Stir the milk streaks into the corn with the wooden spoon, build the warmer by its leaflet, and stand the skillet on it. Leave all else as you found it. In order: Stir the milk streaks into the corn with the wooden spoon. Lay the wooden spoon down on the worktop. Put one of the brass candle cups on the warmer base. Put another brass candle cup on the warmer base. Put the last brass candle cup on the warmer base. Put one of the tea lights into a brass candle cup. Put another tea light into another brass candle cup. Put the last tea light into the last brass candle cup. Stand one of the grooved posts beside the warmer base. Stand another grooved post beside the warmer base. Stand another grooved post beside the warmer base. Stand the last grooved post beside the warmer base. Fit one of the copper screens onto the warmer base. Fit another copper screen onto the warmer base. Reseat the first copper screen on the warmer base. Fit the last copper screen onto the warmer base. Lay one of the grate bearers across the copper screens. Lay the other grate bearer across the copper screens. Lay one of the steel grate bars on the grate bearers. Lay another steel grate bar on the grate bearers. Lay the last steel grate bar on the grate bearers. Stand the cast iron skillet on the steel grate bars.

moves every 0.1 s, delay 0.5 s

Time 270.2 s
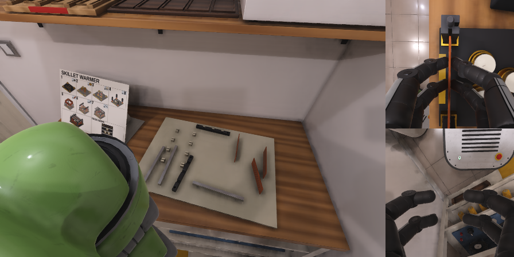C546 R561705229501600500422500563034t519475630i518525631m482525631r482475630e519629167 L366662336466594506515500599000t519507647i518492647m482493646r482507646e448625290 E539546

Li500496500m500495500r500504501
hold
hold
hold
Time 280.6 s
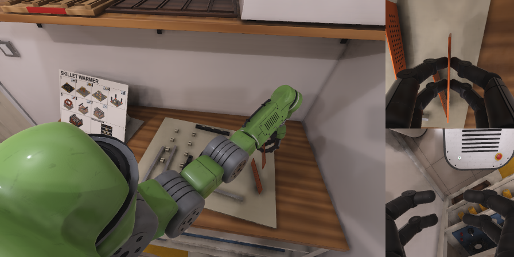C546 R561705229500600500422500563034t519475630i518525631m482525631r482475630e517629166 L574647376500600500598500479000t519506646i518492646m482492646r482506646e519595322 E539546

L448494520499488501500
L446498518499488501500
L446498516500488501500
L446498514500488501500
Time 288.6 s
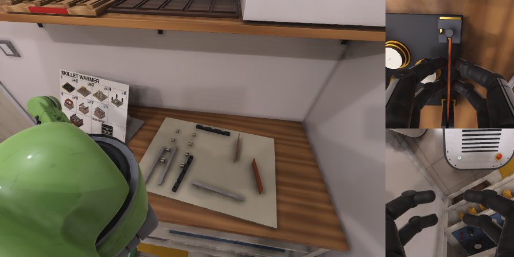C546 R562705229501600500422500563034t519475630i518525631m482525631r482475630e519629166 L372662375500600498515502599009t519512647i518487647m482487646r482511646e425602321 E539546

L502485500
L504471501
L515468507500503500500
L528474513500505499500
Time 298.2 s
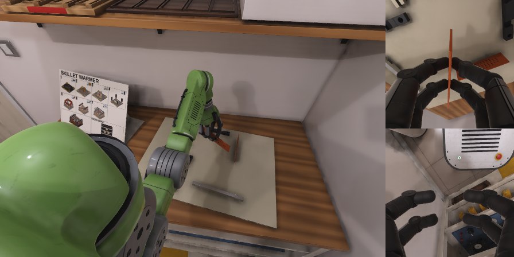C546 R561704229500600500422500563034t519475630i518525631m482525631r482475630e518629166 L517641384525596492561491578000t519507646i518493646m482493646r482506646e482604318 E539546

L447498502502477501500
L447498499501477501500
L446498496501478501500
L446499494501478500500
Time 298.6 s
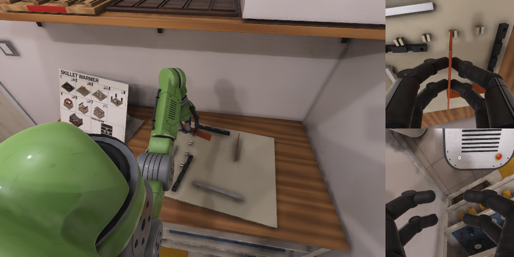C546 R561704229501600500422500563034t519475630i518525631m482525631r482475630e518629166 L494639390526597503532488594000t519507646i518493646m482493646r482506646e473607316 E539546

L447499491501478500500
L448499489500478500500
L449499486500477500500
L449498483500477499500
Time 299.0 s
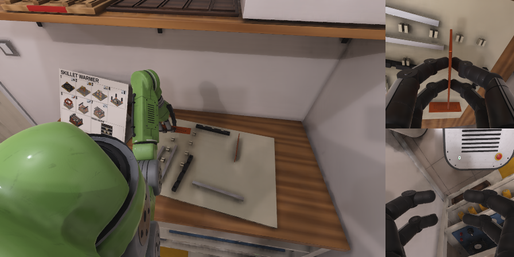C546 R561704229501600500422500563034t519475630i518525631m482525631r482475630e518629166 L471639391522597514499486599000t519507646i518493646m482493646r482506646e465610312 E539546

L450498479500478498500
L452498476500478498500
L454498474500477498500
L455498472500477497500
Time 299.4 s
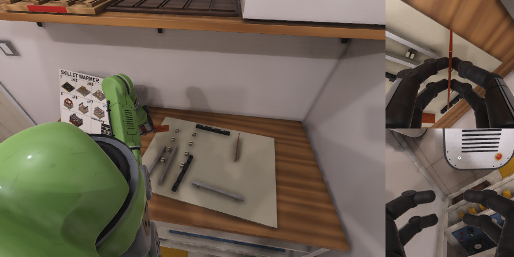C546 R561704229501600500422500563034t519475630i518525631m482525631r482475630e518629166 L447639388517596521466486593000t519507646i518493646m482493646r482506646e458613308 E539546

L456497469500477496500
L458496466499476496500e490499484
L461495463499476495500e491496483
Re500498500 L463496461500476494500e492495482
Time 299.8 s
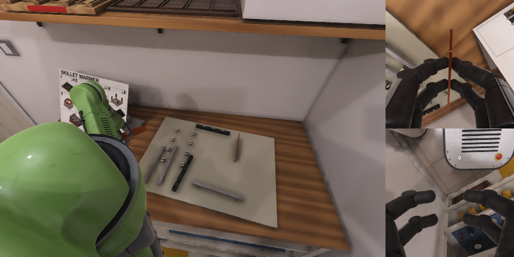C546 R561704229501600500422500563034t519475630i518525631m482525631r482475630e519629166 L425639379512596527436487576000t519507646i518493646m482493646r482506646e452615303 E539546

Re500501500 L465495458501476494500e494493481
L470497459500478494500e494495483
L482511473500486495500e499505489
L493526490500494498500
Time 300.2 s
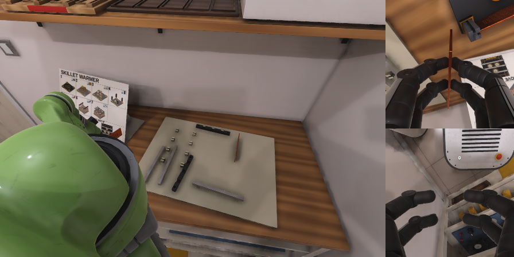C546 R561704229501600500422500563034t519475630i518525631m482525631r482475630e519628166 L406639365508595530413492548000t519507646i518493646m482493646r482506646e448616296 E539546

L500526499
L501516501
L502508500
hold
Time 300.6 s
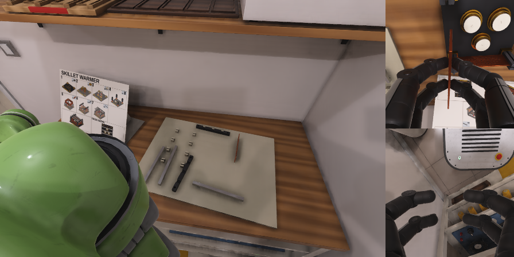C546 R561705230501600500422500563034t519475630i518525631m482525631r482475630e519629167 L392638349506594533401501517000t519507646i518493646m482493646r482506646e445615290 E539546

hold
hold
hold
Li500515493m500515492
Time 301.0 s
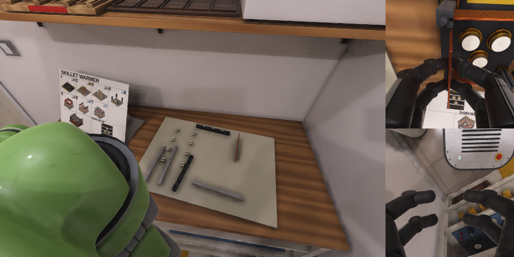C546 R561704229501600500422500563034t519475630i518525631m482525631r482475630e519629166 L391647347507594533401502514000t519507646i518493646m482493646r482506646e447620288 E539546

hold
L502498499
hold
hold
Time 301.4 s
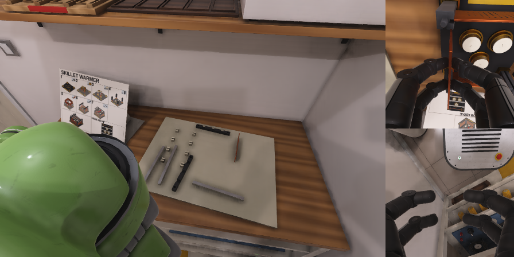C546 R561704229501600500422500563034t519475630i518525631m482525631r482475630e519629167 L391648348506594533401502514000t519507646i518493646m482493646r482506646e447620289 E539546

hold
L502501499
L503503499
L503504499
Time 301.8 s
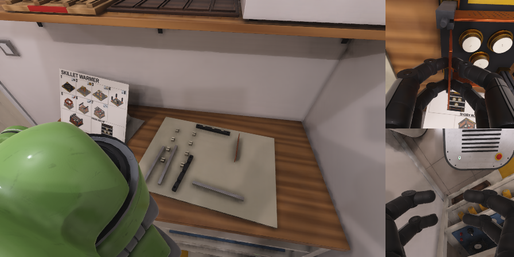C546 R561704229501600500422500563034t519475630i518525631m482525631r482475630e519629166 L392647347506594533401502514000t519507646i518493646m482493646r482506646e447620288 E539546

L502504499
L501505499
L501506499
hold
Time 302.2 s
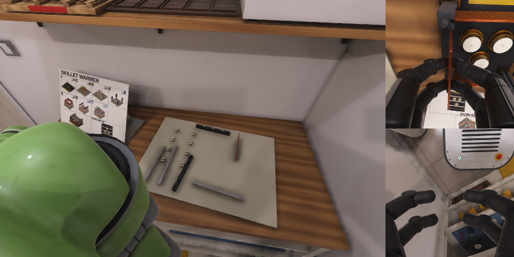C546 R561704229501600500422500563034t519475630i518525631m482525631r482475630e519629166 L392648347506594533401502514000t519507646i518493646m482493646r482506646e447620288 E539546

hold
L501502500501500500500
hold
Lt500491496r500484492
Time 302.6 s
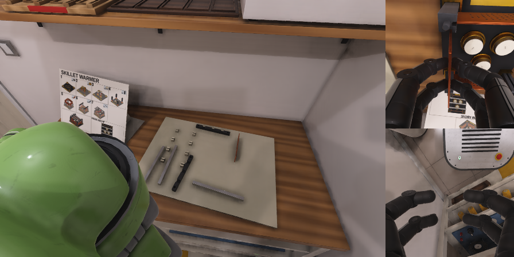C546 R561704229501600500422500563034t519475630i518525631m482525631r482475630e518629167 L392650347506594533401501514000t519506646i518493646m482493646r482507646e448621288 E539546

L501501499
L501494499
L501488500
L500490500
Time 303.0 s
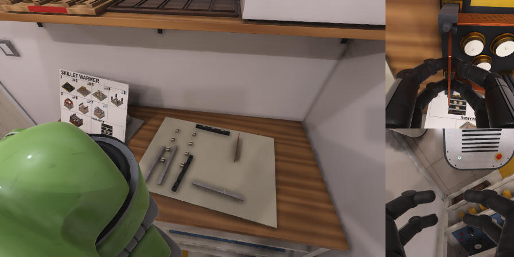C546 R561704229501600500422500563034t519475630i518525631m482525631r482475630e518629167 L392650347506594533401501514000t519506646i518493646m482493646r482507646e448621288 E539546

hold
hold
hold
L501500498501500500500
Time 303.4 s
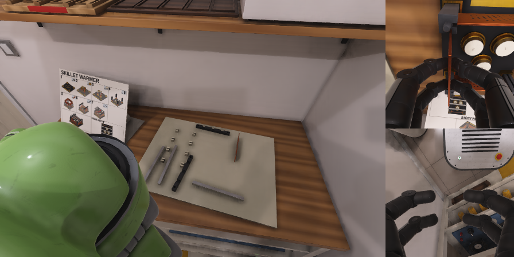C546 R561704229501600500422500563034t519475630i518525631m482525631r482475630e519629166 L392649347506594533401501514000t519507646i518493646m482493646r482507646e448620288 E539546

L501502497
L501503498501500501500
L501503499
L501505499
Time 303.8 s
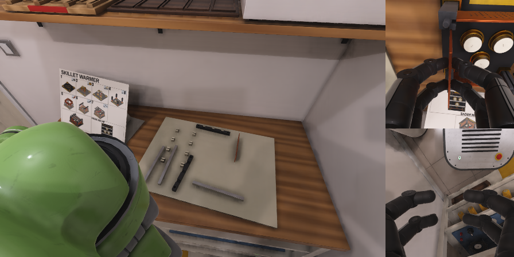C546 R561704229501600500422500563034t519475630i518525631m482525631r482475630e519629166 L392647347506594534401501514000t519507646i518493646m482493646r482507646e447620288 E539546

L501505499
L501503500
hold
hold
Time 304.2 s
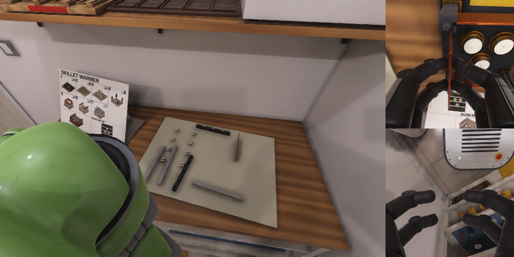C546 R561704229501600500422500563034t519475630i518525631m482525631r482475630e519629166 L392649347505594535401500514000t519507646i518493646m482493646r482507646e448621287 E539546

L501494499
L501488499
L501489500
hold
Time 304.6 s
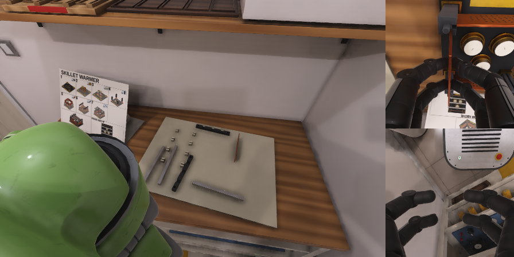C546 R561704230501600500422500563034t519475630i518525631m482525631r482475630e518629167 L392650347505594534401500515000t519507646i518493646m482493646r482507646e448622287 E539546

hold
hold
L501500500501500500500
L501502501502500500500
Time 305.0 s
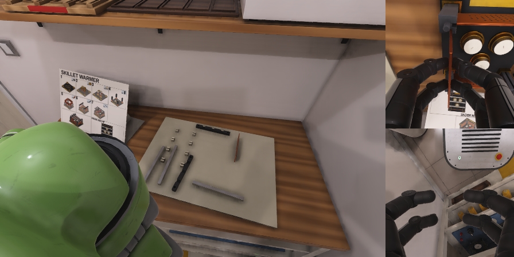C546 R561704229501600500422500563034t519475630i518525631m482525631r482475630e519629166 L392647346505594534401500515000t519507646i518493646m482493646r482507646e448620287 E539546

L500503502502500499500
L501503502
L501504500501500500500
L501504500
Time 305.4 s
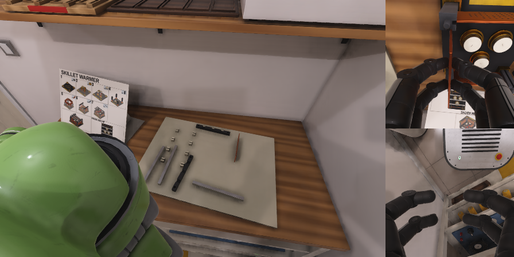C546 R561704229501600500422500563034t519475630i518525631m482525631r482475630e519629166 L392647347505594535401500515000t519507646i518493646m482493646r482507646e448621287 E539546

L501505499
L502506499
L501505499
Li500514494r500484491
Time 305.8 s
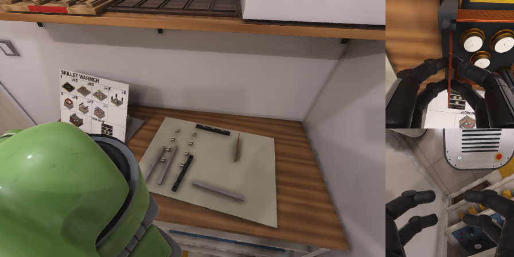C546 R561704229501600500422500563034t519475630i518525631m482525631r482475630e519629166 L392649348506593537401501515000t519507646i518493646m482493646r482507646e448622287 E539546

hold
hold
L501495499
L501488499
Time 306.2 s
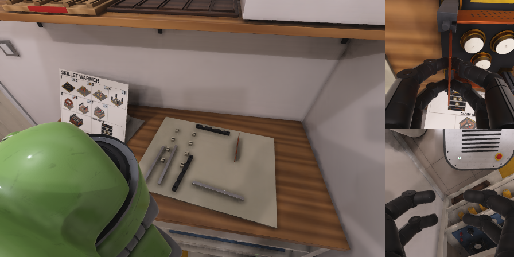C546 R561704230501600500422500563034t519475630i518525631m482525631r482475630e518629167 L392650348506593537401501515000t519507646i518493646m482493646r482507646e448623287 E539546

L501489500
hold
hold
hold
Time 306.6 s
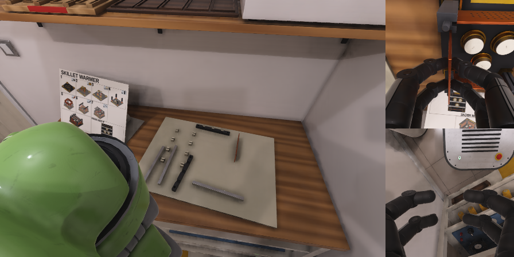C546 R561704229501600500422500563034t519475630i518525631m482525631r482475630e518629167 L392650348506593536401501514000t519506646i518493646m482493646r482507646e448622287 E539546

L502499498502499500500
L503500497503498500500
L503501497503498500500
L502502499
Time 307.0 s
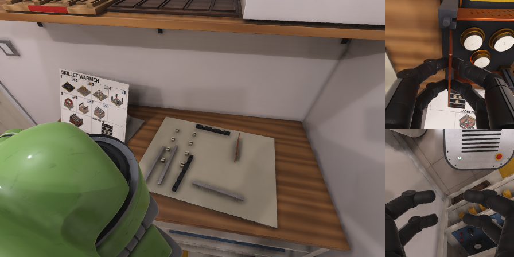C546 R561704229501600500422500563034t519475630i518525631m482525631r482475630e519629166 L392647348506593537401501515000t519507646i518493646m482493645r482507646e448621287 E539546

L501504499500500500500
L501504500
L501505500
L501504500
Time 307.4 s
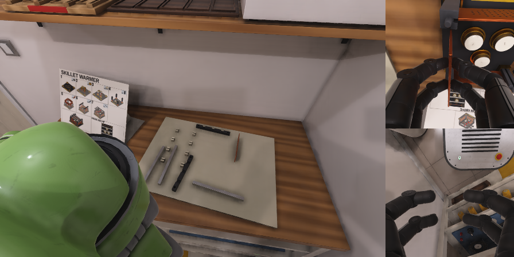C546 R561704229501600500422500563034t519475630i518525631m482525631r482475630e519629166 L393647347505592540401500513000t519507646i518493646m482493645r482507646e449623286 E539546

L501502499
hold
hold
hold
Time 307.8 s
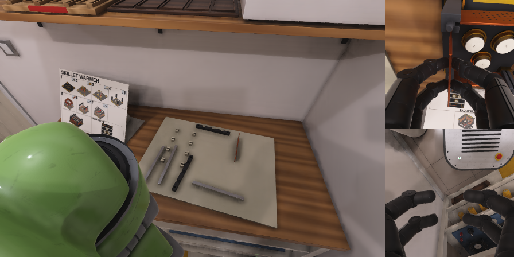C546 R561704229501600500422500563034t519475630i518525631m482525631r482475630e519629166 L393650347506592540401501512000t519507646i518493646m482493645r482507646e450624286 E539546

L500500500500501500500
L499502500500502500500
L499502500500502501500
L499501500500502501500
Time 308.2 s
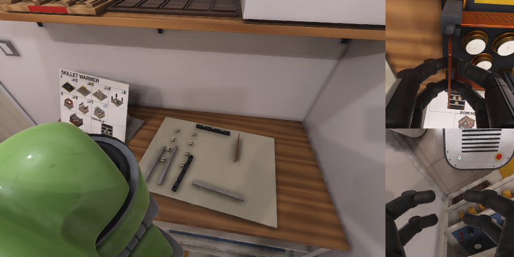C546 R561704229501600500422500563034t519475630i518525631m482525631r482475630e519629166 L393651347506591540401501512000t519507646i518493646m482493645r482507646e450624286 E539546

L499500500
hold
hold
Lt500484491i500527485m500525485r500473483
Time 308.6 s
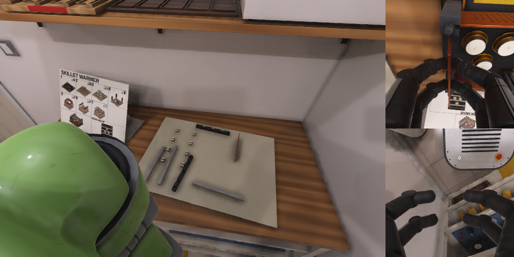C546 R561704229501600500422500563034t519475630i518525631m482525631r482475630e518629166 L392652347506592540401501514000t519506646i518492646m482493645r482507646e449624286 E539546

Lt500474484i500540472m500537473r500461470
L499500499t500473481i500542468m500540469r500459466
L499500499501501500500i500542468r500459467
L498500500501502500500
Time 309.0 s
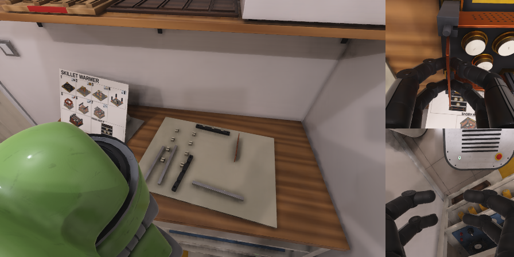C546 R561704229501600500422500563034t519475630i518525631m482525631r482475630e518629167 L392652347506592539401500515000t519506646i518492646m482493645r482507646e449624286 E539546

L498500500t500474482
Li500542469
hold
hold
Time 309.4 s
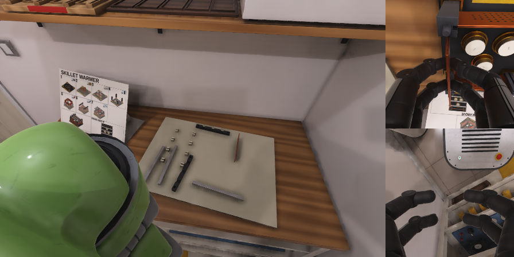C546 R561704229501600500422500563034t519475630i518525631m482525631r482475630e518629166 L392652347507592540401500515000t519504645i518492646m482494645r482506645e449625286 E539546

L501503499500498501500t499479487i500536476m500534476r500465475
L503506499500496502500t499483491i500531482m500528482r500470481
L503510499t500486492i500527485m500525485r500474484
L501513499t500487493i500524487m500522487r500477486
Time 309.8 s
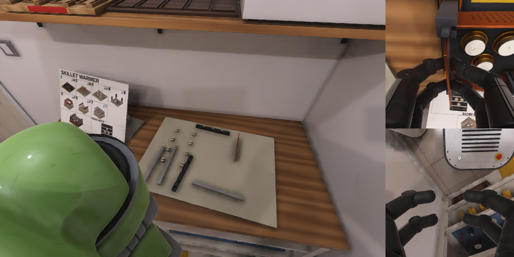C546 R561704229501600500422500563034t519475630i518525631m482525631r482475630e518629167 L392652347507591540401501517000t519504645i518492646m482494645r482506645e448624286 E539546

L501515500500500501500t500488494i500521489m500520489r500479488
L501513500t500489494i500519490m500519490r500481489
L500511500501500501500t500489495i500518491m500518491r500482490
L500509500t500490495m500517491r500483491
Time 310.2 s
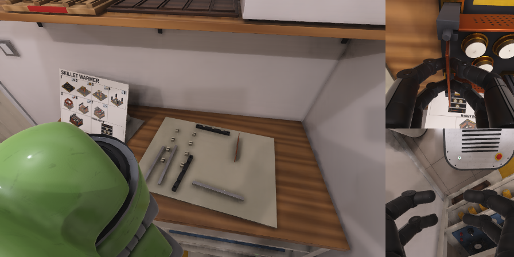C546 R561704229501600500422500563034t519475630i518525631m482525631r482475630e519629166 L393654347504592540401499513000t518505646i518493646m482493645r482506645e451626285 E539546

L501505499i500517492m500517492
L501501499t500490496m500516492r500484492
Li500516492
Lt500490496
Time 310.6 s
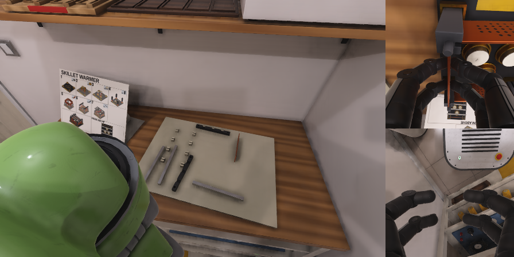C546 R561704229501600500422500563034t519475630i518525631m482525631r482475630e518629167 L392660347504592540401498513000t519506646i518493646m482493645r482506645e452629284 E539546

Lt500493496i500512494m500512494r500488494
L501499500500501500500t500498499i500504498m500504498r500496498
Lt500501500i500499500m500499500r500501500
L501499500500500500500t500501500i500499500m500499500r500501500
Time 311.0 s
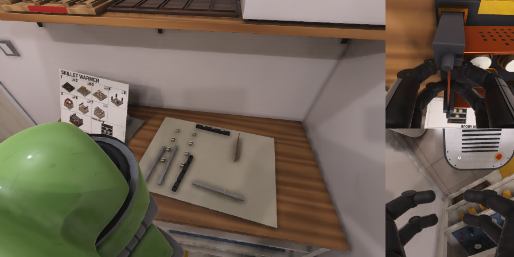C546 R561704229501600500422500563034t519475630i518525631m482525631r482475630e519629166 L392663347503591540401498513000t519507646i518493646m482493645r482506645e453630284 E539546

Lt500502500i500499500m500499500r500501500
Lt500502500i500498500m500498500r500502500
Lt500504500i500496500m500496500r500504500
Lm500497500
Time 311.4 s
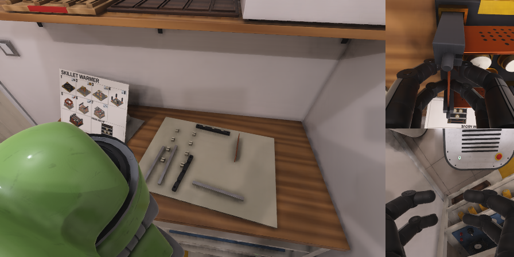C546 R561704229501600500422500563034t519475630i518525631m482525631r482475630e519629167 L393663347504591540401498514000t519507646i518492646m482492646r482507646e453629284 E539546

Lt500503500r500503500
Lt500502500r500502500
Li500499500
Lm500499501r500501501
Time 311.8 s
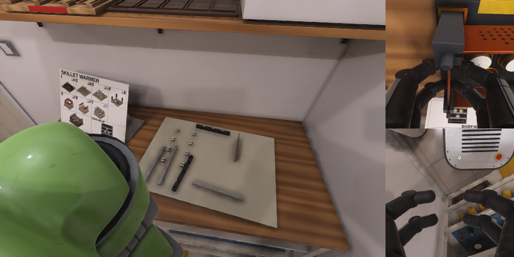C546 R561704229501600500422500563034t519475630i518525631m482525631r482475630e519629167 L393662347503591540401498514004t519510646i518490647m482490646r482509646e453629284 E539546

hold
Lr500501500
hold
L500497500
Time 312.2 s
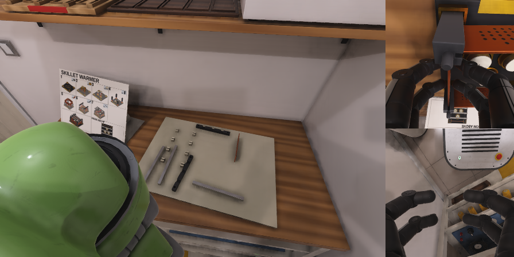C546 R561704229501600500422500563034t519475630i518525631m482525631r482475630e519629167 L393662347503591540401498514011t519513646i518487647m482487646r482513646e453629284 E539546

L500486500
L500475499499499500500
L499467498498494498500
L497466497496489496500
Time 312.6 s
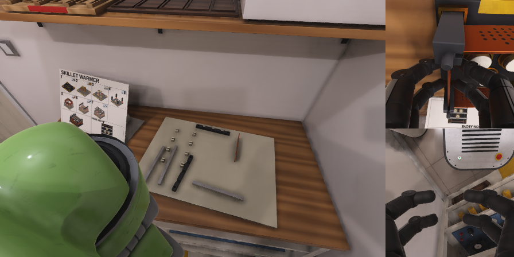C546 R561704229501600500422500563034t519475630i518525631m482525631r482475630e519629167 L393662347503591540401498514012t519514646i518486647m482486647r482514647e453629284 E539546

L494475495494481494500
L492484493492475492500
L491492492491472492500
L491497492491470492500
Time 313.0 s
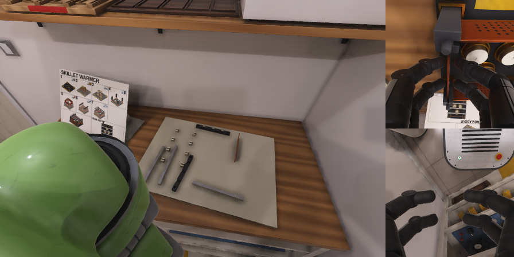C546 R561704229501600500422500563034t519475630i518525631m482525631r482475630e519629166 L392655347503592539401498512012t519514646i518486647m482486647r482514646e451626285 E539546

Re500499500 L490499492492469493500e494487505
Re500498500 L490500491492470494500e496483504
Re500499500 L491499491492470495500e495483504
Re499500500 L491499491491469495500e495483505
